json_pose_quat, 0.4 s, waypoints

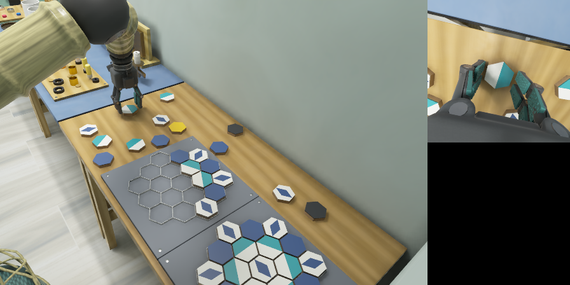R 763 92 833, 0 0 -100, 99 -17 0, 64. Base. Camera 304 -825 1488, 55 54 -64, 74 -67 6
{"arm": {"position": [0.763, 0.092, 0.833], "rotation": [0.001, 0.764, 0.646, 0.001], "gripper": 0.064}, "base": [0.000, 0.000, 0.000]}

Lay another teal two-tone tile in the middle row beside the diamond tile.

{"arm": {"position": [0.763, 0.092, 0.826], "rotation": [0.001, 0.764, 0.645, 0.002], "gripper": 0.061}}
